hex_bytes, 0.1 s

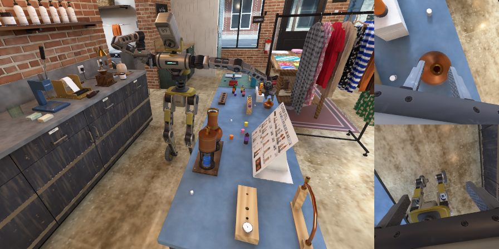R -335 316 1386, 0 100 0, -94 0 33, 110. L 703 662 1495, 34 89 31, 68 0 -74, 46. Base. Camera 751, -2 51 86, 100 4 0

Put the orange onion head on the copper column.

80080080080080080000080080080080080080094B800800800
